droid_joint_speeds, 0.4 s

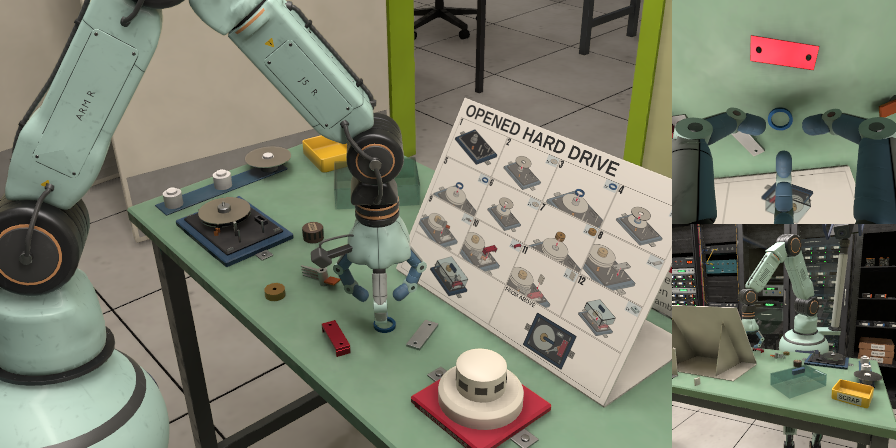R joints 49 21 117 13 37 -89, 259 -324 36, 0 0 -100, 87 50 0, 42, tips 0 -29 133, 25 14 133, -25 14 133. Torso joints 227. Base. Camera -558 -813 748, 71 48 -51, 53 -85 -6

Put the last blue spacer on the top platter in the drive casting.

[0.00, 0.17, 0.01, 0.06, -0.17, -0.07, 0.71, 0.000, 0.000, 0.000, 0.000, 0.000, 0.000, 0.000, 0.000, 0.000, 0.000, 0.000, 0.000, 0.000]
